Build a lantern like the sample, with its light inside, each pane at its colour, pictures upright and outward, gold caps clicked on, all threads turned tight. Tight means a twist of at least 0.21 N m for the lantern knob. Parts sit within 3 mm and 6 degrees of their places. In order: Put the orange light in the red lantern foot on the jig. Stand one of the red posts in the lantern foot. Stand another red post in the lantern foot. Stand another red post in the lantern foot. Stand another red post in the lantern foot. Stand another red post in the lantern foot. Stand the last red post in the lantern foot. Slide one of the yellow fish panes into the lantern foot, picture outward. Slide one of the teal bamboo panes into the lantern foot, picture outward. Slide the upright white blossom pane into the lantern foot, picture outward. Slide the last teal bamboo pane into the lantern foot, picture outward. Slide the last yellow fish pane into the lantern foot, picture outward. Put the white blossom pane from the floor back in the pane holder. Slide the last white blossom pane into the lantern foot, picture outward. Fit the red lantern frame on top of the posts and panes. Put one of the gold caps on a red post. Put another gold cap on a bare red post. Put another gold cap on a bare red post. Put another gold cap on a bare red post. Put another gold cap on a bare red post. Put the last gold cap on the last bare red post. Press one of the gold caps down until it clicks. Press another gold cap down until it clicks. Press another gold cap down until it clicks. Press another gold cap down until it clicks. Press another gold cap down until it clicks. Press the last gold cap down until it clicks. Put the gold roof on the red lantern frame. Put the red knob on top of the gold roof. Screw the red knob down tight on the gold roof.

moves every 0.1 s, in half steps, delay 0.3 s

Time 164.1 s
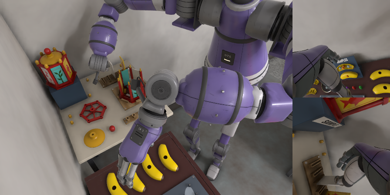C549 R426679461526581553415493552021t515529624i524564626m506565626r490540566e459599480 L479633308500600500562500579096t515512623i521394624m504394625r487393622e570593318

R525488543462432502500t499500500m500501500r500499500
R524504542464432498500t500500501m500501500r500500501
R520518536466436494500t500501500
R512526529469440491500
R504528521472450490500
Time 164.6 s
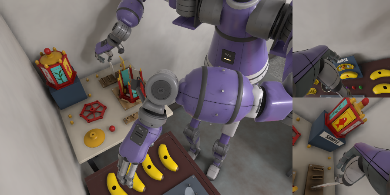C549 R431671467491596525400493494016t515531624i523562625m506561625r490540566e496599517 L479633308500600500562500579096t515512623i521394624m504394625r487393622e570592318

R498518510483472493500
R496506505494490498500
R499502502
hold
hold
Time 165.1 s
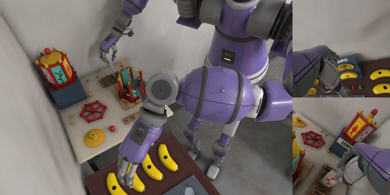C549 R434676472492600496413492451015t515532624i523562625m506562625r490540567e505584521 L479633308500600500562500579096t515512623i521394624m504394625r487393622e570592318

Re510510502
Re519524506
R500498500e524532510
Re525538513
Re528546512
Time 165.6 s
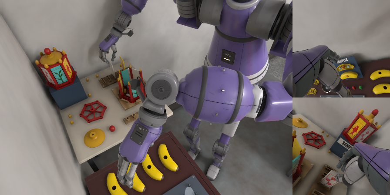C549 R433677472493600496413491451015t515532624i523562625m506562625r490540567e505585521 L479632308500600500562500579096t515512623i521394624m504394625r487393622e570592318

Re531556509
Re534562508
Re529558503
hold
hold
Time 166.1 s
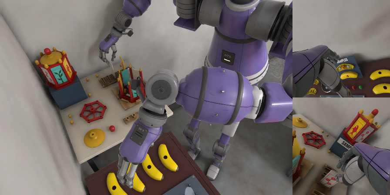C549 R433676472493600496413492451015t515532624i523562625m506562625r490540567e512596523 L479633308500600500562500579096t515512623i521394624m504394625r487393622e570593318

hold
hold
R500504500
R500514500
R500526500
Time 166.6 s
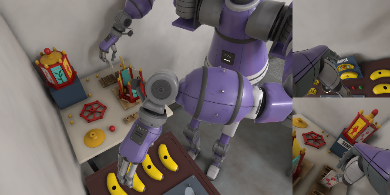C549 R433676472493600496413491451015t515532624i523562625m506562625r490540567e516603524 L479632308500600500562500579096t515512623i521394624m504394625r487393622e570593318

R500528500
R500524500
hold
R500504500
hold
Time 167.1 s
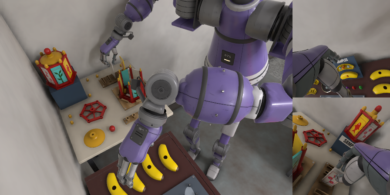C549 R433681472493600496413491451015t515532624i523562625m506562625r490540567e515605523 L479633308500600500562500579096t515512623i521394624m504394625r487393622e570593318

hold
Rt500502500i500497500m500498500
R500500500500498500500t500504500i500495500m500495500
Ri500495500
R500500500500502500500t500504500i500496500m500495500
Rt500500499i500499500m500499500
Rt501508497i499495498m500496498r500500498
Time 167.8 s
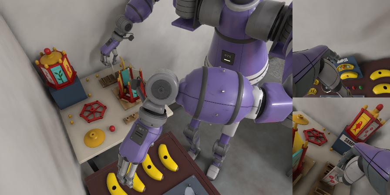C549 R434683472493600496414491450012t515533624i524560626m506560625r490540567e515606523 L479632308500600500562500579096t515512623i521394624m504394625r487393622e570593318

R500498500t500501500i500499500m500499500r500500499
R500496500t500504499i500497499m500497499
R500490500t501515495i499492497m499492497r500500498
R500484500t503526488i497486494m499487493r500500497
R500480500t503523490i497488495m499489494
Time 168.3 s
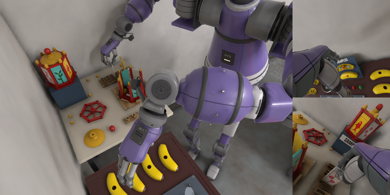C549 R433682472492600496413491451002t515538623i523555625m506555625r490540565e515606523 L479633308500600500562500579096t515512623i521394624m504394625r487393622e570593318

R502478501t503520491r500500497
R502486501t502517493i498490496m500491496r500500497e506500500
Rt502515494i499491496m500492496e504506500
Rt501513495i499492497m500493497r500501497
Rt501511496i499493498m499494497
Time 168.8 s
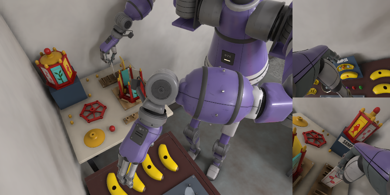C549 R434678472493600496413491451000t515540623i523554625m505554624r490540562e516604524 L479633308500600500562500579096t515512623i521394624m504394625r487393622e570593318

R500494500t501509497i499494498m500495498r500501497
R500460500t501507497i499495498m500496498r500501498
R500420500t501507498m500497498e513460505
R501394498t500506498i499497498r500501499e519454506
R503382497t501508498i499496499r500501499e520456504
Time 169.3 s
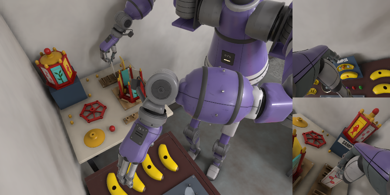C549 R434677472493600496413491451000t515539623i523554625m506554625r490541558e516604524 L479632308500600500562500579096t515512623i521394624m504394625r487393622e570593318

R508382492t501510496i499495498m499496498e521460502
R513384490500496500500t501512496i499494498m499494498e519466501
R516412487500474500500t501511496m500495498e511488500
R517440485498448499500m500494498e497514501
R517462485498432499500t501510496e479536498
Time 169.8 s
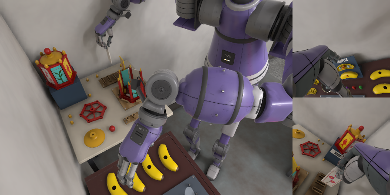C549 R434650471492600496413491451000t515539623i523554625m506554624r490543556e521593525 L479632308500600500562500579096t515512623i521394624m504394625r487393622e570593318

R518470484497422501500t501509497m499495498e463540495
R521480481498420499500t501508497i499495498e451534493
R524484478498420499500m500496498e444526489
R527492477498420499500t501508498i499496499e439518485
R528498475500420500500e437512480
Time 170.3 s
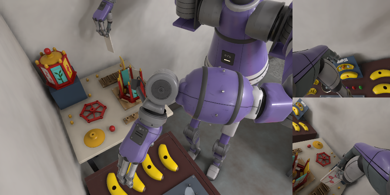C549 R439634467495600492445491417000t515539623i524554625m506554625r490543556e519596524 L479633308500600500562500579096t515512623i521394624m504394625r487393622e570593318

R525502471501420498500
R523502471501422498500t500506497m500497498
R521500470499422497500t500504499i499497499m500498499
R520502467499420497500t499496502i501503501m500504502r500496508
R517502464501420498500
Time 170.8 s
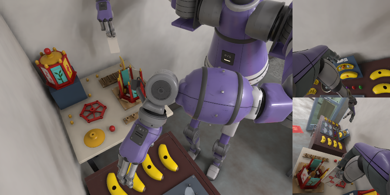C549 R447631460502599490516490402000t516539624i524554625m506554625r490543556e502601520 L479633308500600500562500579096t515512623i521394624m504394625r487393622e570593318

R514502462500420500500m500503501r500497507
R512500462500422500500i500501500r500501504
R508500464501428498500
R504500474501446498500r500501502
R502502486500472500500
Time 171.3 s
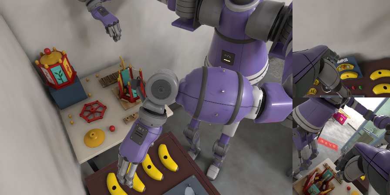C549 R452631452509599493578489439002t515538624i524555626m506555626r490539563e483598510 L479632308500600500562500579096t515512623i521394624m504394625r487393622e570593318

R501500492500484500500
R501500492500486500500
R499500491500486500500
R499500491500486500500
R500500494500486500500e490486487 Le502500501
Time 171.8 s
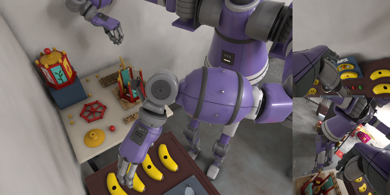C549 R454631446512599498596488477002t515538625i524555625m506555625r490540566e472596500 L479632308500600500562500579096t515512623i521394624m504394625r487393622e570593318

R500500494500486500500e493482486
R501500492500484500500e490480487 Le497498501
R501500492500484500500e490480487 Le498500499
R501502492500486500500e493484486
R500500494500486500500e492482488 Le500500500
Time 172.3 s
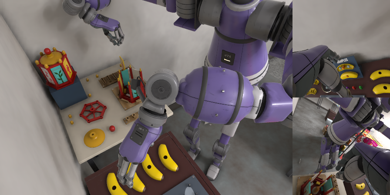C549 R454631444512599499599488490002t515538625i524555625m506555625r490540566e469594497 L479632308500600500562500579096t515512623i521394624m504394625r487393622e570593318

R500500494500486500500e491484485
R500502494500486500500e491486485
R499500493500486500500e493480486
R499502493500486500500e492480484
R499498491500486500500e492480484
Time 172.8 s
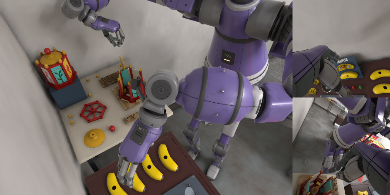C549 R454631442512599501599488504002t515538625i524555625m506555625r490540566e467589493 L479633308500600500562500579096t515512623i521394624m504394625r487393622e570593318

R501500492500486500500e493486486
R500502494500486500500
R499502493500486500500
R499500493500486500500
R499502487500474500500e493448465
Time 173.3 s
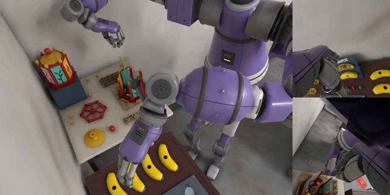C549 R454631440512599503598488517002t515538625i524555625m506555625r490540566e465585489 L479632308500600500562500579096t515512623i521394624m504394625r487393622e570593318

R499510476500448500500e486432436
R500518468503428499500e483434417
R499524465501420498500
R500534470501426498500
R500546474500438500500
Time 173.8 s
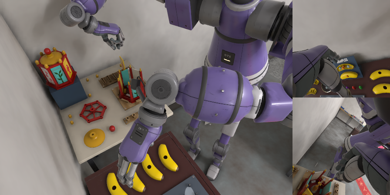C549 R453632437511599506590488541002t515538625i524555625m506555625r490540566e463574480 L479633308500600500562500579096t515512623i521394624m504394625r487393622e570593318

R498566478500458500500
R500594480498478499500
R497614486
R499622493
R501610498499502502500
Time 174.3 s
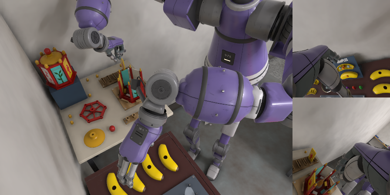C549 R453644429506599513551486585002t515538625i524555625m506555625r490540566e458568461 L479632308500600500562500579096t515512623i521394624m504394625r487393622e570593318

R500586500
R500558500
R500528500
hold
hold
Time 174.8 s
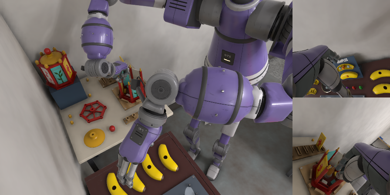C549 R453673427506599513549486586002t515538625i524555625m506555625r490540566e454579448 L479632308500600500562500579096t515512623i521394624m504394625r487393622e570593318

R501474503500524500500t500498500i500502500m500502500
R506450507500550500500t500493500i500507500m500507500
R515436517497566501500m500506500
R526436526497574501500
R534446532500572500500
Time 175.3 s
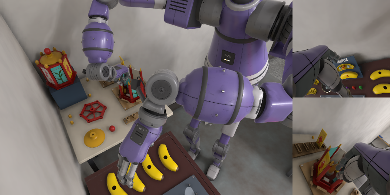C549 R453674427506599512554486583003t515538625i524555625m506556625r490540566e453581449 L479633308500600500562500579096t515512623i521394624m504394625r487393622e570593318

R541460537501568498500
R542472535501558498500
R539486527501546498500e555652607
R534494523500540500500e562658576
R532496526500540500500e566628554
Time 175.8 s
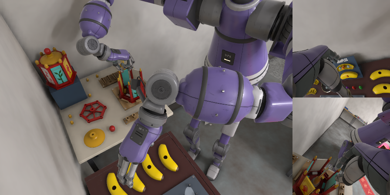C549 R460659433511599505593488534015t515532625i524562625m506562625r490540566e459584479 L479633308500600500562500579096t515512623i521394624m504394625r487393622e570593318

R542496535500552500500e582590558
R552498546500566500500e605558574
R556500558503576499500e627528585
R552500563503578499500e640498585
R532500568502578501500e645492569
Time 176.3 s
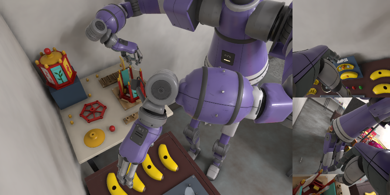C549 R471657440512599498599488492015t515531625i524562625m506562625r490540566e478619500 L479633308500600500562500579096t515512623i521394624m504394625r487393622e570593318

R509498573502576501500e636506542
R481500570500576500500e614512522
R459502561500574500500
R463500541500552500500
R482500516500522500500
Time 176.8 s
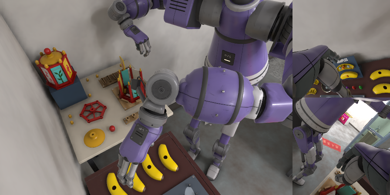C549 R481656458508599492568489428016t515531625i524562625m506562625r490540566e515623519 L479632308500600500562500579096t515512623i521394624m504394625r487393622e570593318

R496500500502504501500
hold
R500502500500500500500
R507510514500512500500
R516522530502530501500
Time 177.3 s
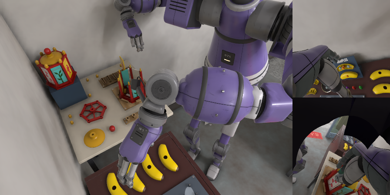C549 R475656467504599489536489407016t515531625i524562625m506562625r490540566e526624520 L479633308500600500562500579096t515512623i521394624m504394625r487393622e570593318

R524536551506548502500
R529548564508560501500
R533552572506568500500
R533552572506570500500
R530552573507568499500
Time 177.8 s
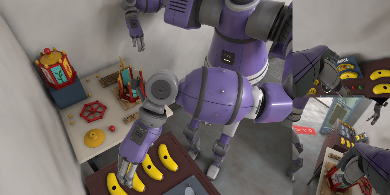C549 R477661473501600491517491402016t515531625i524562625m506562625r490540566e538626519 L479633308500600500562500579096t515512623i521394624m504394625r487393622e570593318

R531554571508568497500
R527546561506560496500e568490466
R522536550505548498500e553468483
R513522531504528500500e529466497
R505508513502512501500
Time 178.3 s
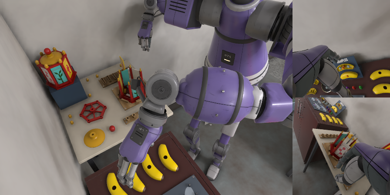C549 R486675492499600497455497411016t515531625i524562625m506562625r490540566e566630508 L479632308500600500562500579096t515512623i521394624m504394625r487393622e570593318

R499500502500502500500
hold
hold
R486494492500504500500e492492510
R466484482499508502500e484488517
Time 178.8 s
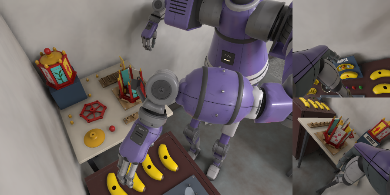C549 R489680500499600500435499424016t515531625i524562625m506562625r490540566e573625506 L479633308500600500562500579096t515512623i521394624m504394625r487393622e570593318

R444480472497514503500
R426482465497518503500
R413486459497520503500
R412490457496522505500
R412494457496522505500
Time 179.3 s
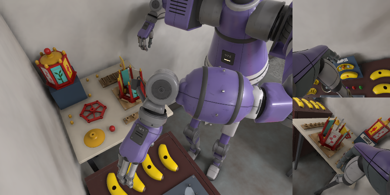C549 R482678496499600499430498428016t515531625i524562625m506562625r490540566e570624509 L479633308500600500562500579096t515512623i521394624m504394625r487393622e570593318

R414496457498522506500
R419502460498520506500
R430512464498518506500
R454526476498512504500
R480540492
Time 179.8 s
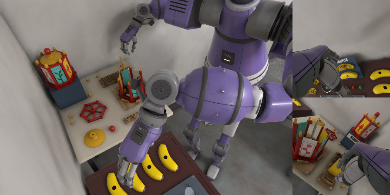C549 R458675485495600496418494443016t515531625i524562625m506562625r490540566e552630514 L479632308500600500562500579096t515512623i521394624m504394625r487393622e570593318

R498534499
R502516501
hold
hold
R502502501t500505500i500496500m500496500
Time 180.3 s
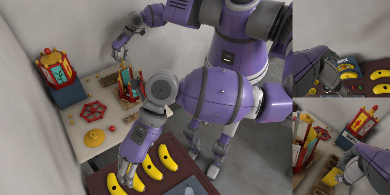C549 R448682480492600496413491451016t515531625i524562625m506562625r490540566e543636513 L479633308500600500562500579096t515512623i521394624m504394625r487393622e570593318

R502502501500498500500t500506500i500495500m500495500
R502500501500500500500t500506500i500494500m500495500
R500498500500502500500t501505498i499497499m500497499
R500500500t501514495i499493497m499493497r500500498
Rt500501500i500499500m500499500r500501500
R500498500t500502500i500498500m500498500
